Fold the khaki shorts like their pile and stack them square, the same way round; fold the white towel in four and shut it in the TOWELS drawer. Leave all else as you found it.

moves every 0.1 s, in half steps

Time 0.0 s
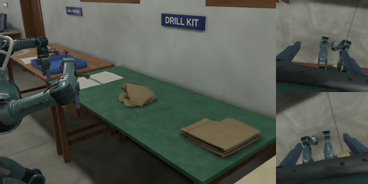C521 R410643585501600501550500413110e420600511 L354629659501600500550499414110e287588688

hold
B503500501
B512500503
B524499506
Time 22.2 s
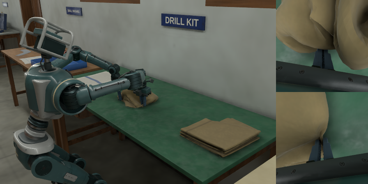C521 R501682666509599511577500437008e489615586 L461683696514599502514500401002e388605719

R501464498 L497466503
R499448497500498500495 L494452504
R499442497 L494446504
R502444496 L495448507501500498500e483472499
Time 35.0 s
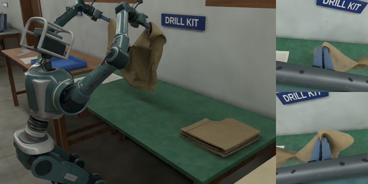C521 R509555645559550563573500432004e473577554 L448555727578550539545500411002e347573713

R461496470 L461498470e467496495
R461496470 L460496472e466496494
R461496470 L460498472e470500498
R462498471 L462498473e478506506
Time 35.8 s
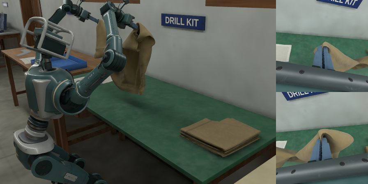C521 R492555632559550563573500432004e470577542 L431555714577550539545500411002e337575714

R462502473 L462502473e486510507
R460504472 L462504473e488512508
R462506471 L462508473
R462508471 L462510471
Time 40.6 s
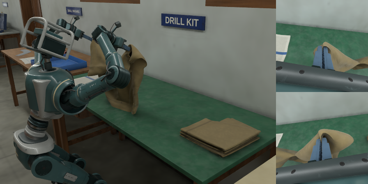C521 R482582625559550563573500431004e474591530 L421582707577550539545500411002e328592724

hold
hold
hold
hold
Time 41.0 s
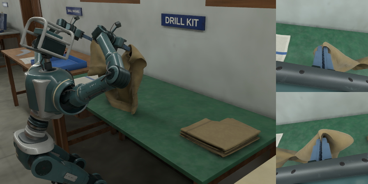C521 R482582625559550563573500431004e474591530 L421582707577550539545500411002e328592724

hold
hold
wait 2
R507508505 L507508505
R513518510 L513520510499500502500e497504501
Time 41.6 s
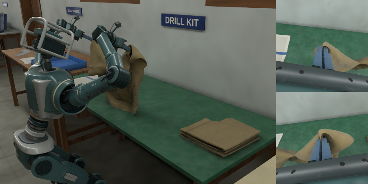C521 R483582625560550563573500431004e474592530 L421582707577550539545501411002e328592724

R520532515499500502500e503508497 L520532515
R524538519 L524538519497500501500
R526540520499500502500 L526542522
R528544521 L527544523499500502500
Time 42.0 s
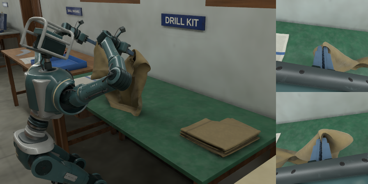C521 R488590629559552562573500431004e476594530 L426591711576552538545500411002e328595725

R526544520499498502500 L528542521499500502500
R526542520497498501500 L527542518498500504500
R528542521497500501500 L526542520
R528542521499500502500 L528542521499500502500
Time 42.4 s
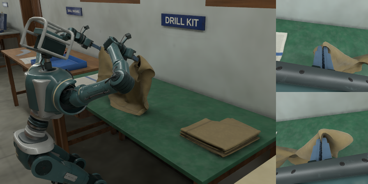C521 R493599633558553562573500432004e478598531 L432599715575554538545500411002e331598727

R526542520499500502500 L528542521499498502500
R526542520499500502500 L528542521499498502500
R526542520497500501500 L526542520499500502500
R526542520497500501500e508506512 L526542522499500502500e509508504
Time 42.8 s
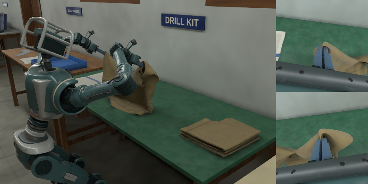C521 R500609638557555561573500432004e481601534 L438609720574555538545500411002e334601729

R526542520499500502500e506504511 L527540523497500501500e512506503
R526542520499500502500 L526540520497500501500e514508504
R528542521499500502500 L528542521498500504500
R528540521497500501500 L528542521
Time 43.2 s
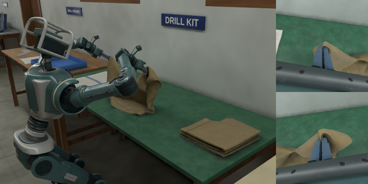C521 R506619643556557561573500432004e483603536 L444619725573558537545500411002e337603730

R528540521497500501500 L528540521499500502500
R528540521499500502500 L529540523
R530540521499500502500 L530540521499500502500
R530540521499500502500 L530540521499500502500
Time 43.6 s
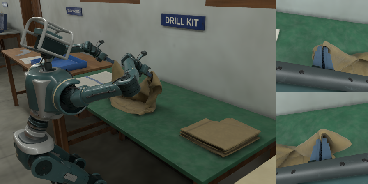C521 R513627648555558560573500432004e485605540 L451628730572559536545500411002e341605731

R530540521497500501500 L528540521499500502500
R528540521497500501500 L528540521499500502500
R527540523 L530540521499500502500
R530540521499502502500 L529540523e523506501
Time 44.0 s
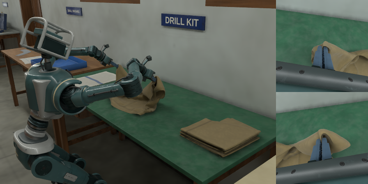C521 R519636653554560559573500432004e487608545 L457636735571560536545500411002e347608732

R530538521 L530540521499500502500
R528538521499500502500 L530538521
R528540521 L530540521497500501500
R530540521497500501500 L528540521
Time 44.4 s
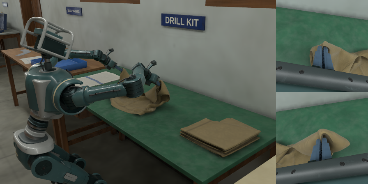C521 R526645657554561558573500432004e489611551 L464645740570562535545500411002e353610732

R529540523497500501500e506506531 L528540521499500502500
R530540521499500502500 L530540521498500504500
R528540521499500502500 L530540521
R528540521 L530540521499498502500
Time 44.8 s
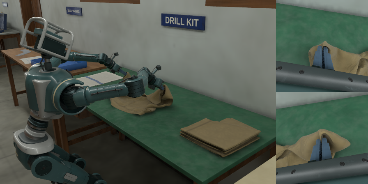C521 R532654662553563557573500432004e491613557 L471654745569564534545499411002e359614732

R529538523497500501500 L529540523e530510495
R531538524 L532536522500500500500
R533536525 L534534523
R534534523 L533534525
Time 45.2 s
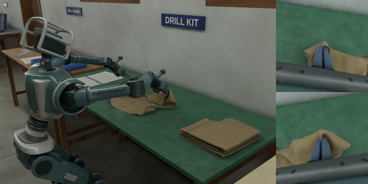C521 R539662668552564556573500432004e492617565 L477662750568564535545500411002e367617731

R534532523 L533534525
R535532526 L534534523
R534534528 L536532524
R533534525 L535532526
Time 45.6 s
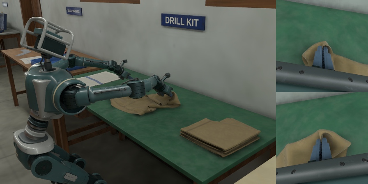C521 R547670674552564556573500432004e492622573 L485670755568564535545500411002e375622729

R533532525 L533534525
R533530525 L534532523e544518479
R526526520 L526526520
R521518513 L518518514
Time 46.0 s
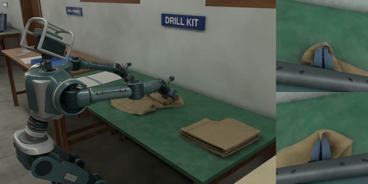C521 R553677679552564556573500432004e491627582 L492677761568564535545500411002e384626725

R510510507 L509510508
hold
L500500500
R500504500
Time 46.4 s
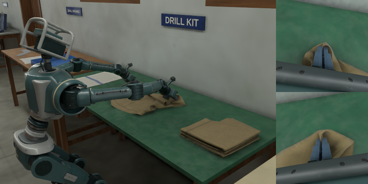C521 R554677679552564556573500432004e490628584 L493678761568564535545500411002e385627724

hold
hold
R503494499499500502500 L498490504498500504500
R503484499496500505500 L498478506496500505500
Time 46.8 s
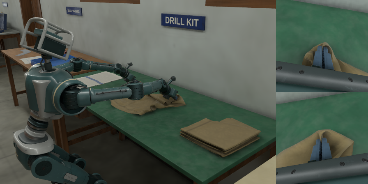C521 R555676679552565556573501432004e490628584 L493676762567565534545500411002e385627724

R501470498493502506500 L497464507495500507500
R501458498492502508500 L495458507496500509500
R501462498492500508500 L493460506496500509500
R501474498494500504500 L496470505497500507500
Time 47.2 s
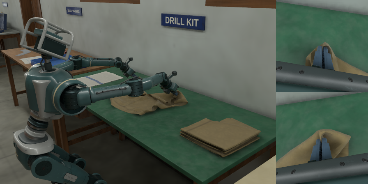C521 R555670679549570552573501432004e490624586 L492669763564570532545500411002e386623723

R500486500 L498486504
R500494500499500502500
hold
hold
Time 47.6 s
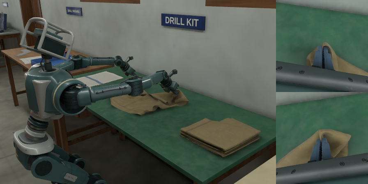C521 R555668679548571551573500432004e489623587 L491667764563571532545500411002e387623723

hold
hold
R500502500
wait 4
B504500500
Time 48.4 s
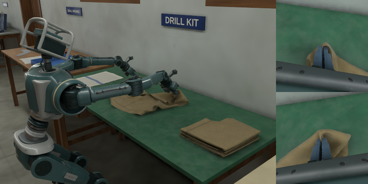C521 R555668679548571551573500432004e489623587 L491667764563571532545500411002e387623723

B516500500
B532500500
B544500500
B548500500
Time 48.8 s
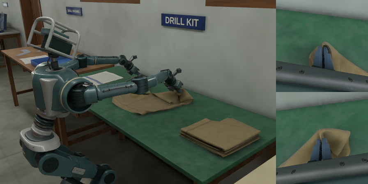C521 R564668686548571551573500432004e499623594 L501667771563571532545500411002e396623730

R500500500 B543500500
B530500500
B512500500
hold
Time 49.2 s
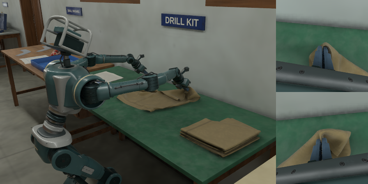C521 R576669695548572551573501432004e510623602 L512668779562571532545500411002e407623738

hold
B501500500
hold
hold
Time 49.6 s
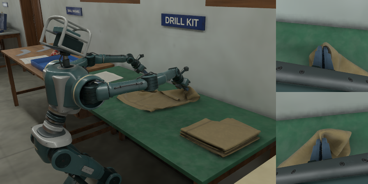C521 R575668694548571551573500432004e510623602 L512667779563571532545500411002e407623738

hold
hold
hold
hold
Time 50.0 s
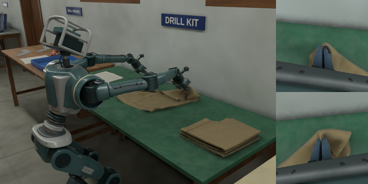C521 R575668694548571551573500432004e510623602 L512667779563571532545500411002e407623738

R498504499499500502500 L498504499499500502500
R497508497497502503500 L498510499498498504500
R497514497494502504500 L497516497497498507500
R495516496493502506500 L495520496496498509500
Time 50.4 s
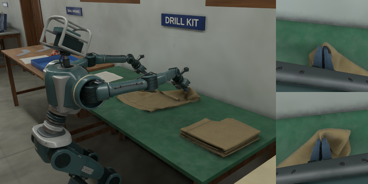C521 R575670694547573549572500431004e510624603 L511669779560573531546500411002e408623738

R495518496493504506500 L493520495494496508500
R495518496493504506519 L493520495495496507520
R495518496492502508500 L495518496497498507500
R498514495492502508540 L496516498496498509540
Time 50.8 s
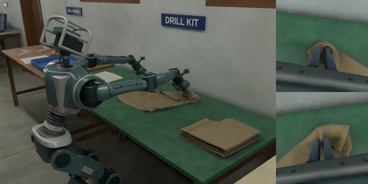C521 R574674693544578544571500429015e509625606 L510674778555578530548500412017e410625737

R496508498496502505535 L498510499495500507532
R498504499497500503500 L498506499498500506500
hold
hold
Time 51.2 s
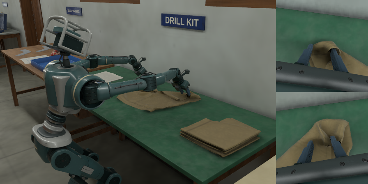C521 R574675692542580542571500429050e508625608 L510675777552581529548500412049e412625735

hold
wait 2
L502500501
R502500501 L501500503
hold
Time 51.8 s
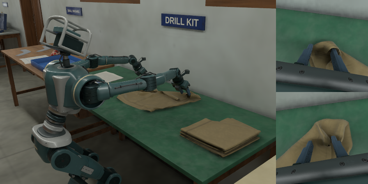C521 R574675692542580542571500429050e508625608 L510675778552581529548501412049e412625735

hold
hold
hold
R495486496497502501500 L495486496497500501500
R487468490497504503500 L487468490497498503503
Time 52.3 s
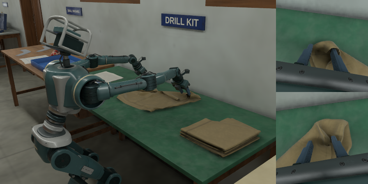C521 R573673692542581540570500428050e508625608 L509673777551581528548500413049e412625735

R480446485496504505500 L480446485498496506500
R476438479495506507503 L476436481497494507500
R471436477494506508500 L471434477494494508500e475454507
R468442473492506508500 L466442472494494508500e477454508
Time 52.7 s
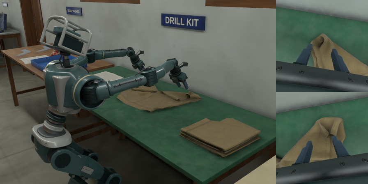C521 R567660687539585536567500426053e509616603 L503660773546585528552500415052e408616737

R458464467492504509500 L460464457493492512500e473462508
R450486459490504513500 L454488444490490513500e469472511
R446496458487504514500 L451496436490490513500
R445498457487504514500 L449498435489490515500
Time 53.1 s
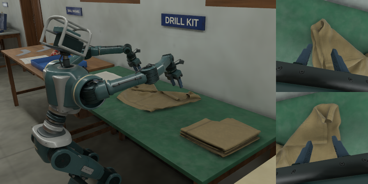C521 R556656679533590528564500424053e510611595 L493656760536590525558499419052e401609739

R443498456490502513500 L451498436487490514500
R445496455490502513500 L452496434487490514500
R445494455489504515500 L450496433489490515500e482478501
R445496457489504515500 L449496435489490515500
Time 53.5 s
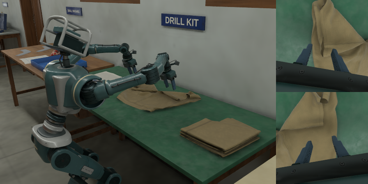C521 R544655669524595520562501422053e510608587 L483656746525595519565499424052e396605741

R445496457487504514500 L451496436489490515500
R443496456487504514500 L452496434487490514500
R445494457489504515500e497486472 L452496434487488514500
R445496457490502513500 L452498434490488513500
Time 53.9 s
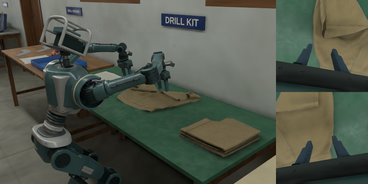C521 R532654659515598511560500420053e510606580 L472655731514598513571499430052e393603741

R448508458490502513500 L454508435490490513500e492488499
R451520462491502511500 L460518435489492511500
R452528464491500511500 L465528435490494509500
R453532467492500509500 L465534435490494509500
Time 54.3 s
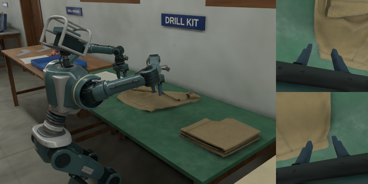C521 R521659651507600505560500420053e510606574 L464659716506600506575500434052e392602741

R456534466493500510500 L467534436492492509500
R458534467493500510500 L468532438492492508500
R463528474494500508500 L474528448493496506500e505502498
R473518482496500505500 L481520464494496504500
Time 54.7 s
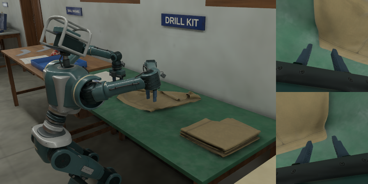C521 R513665645501600501560500420053e510609570 L458665705501600501578500437052e394604741

R487510490e498496495 L491510481
R497504497499500502500
L500500500
hold
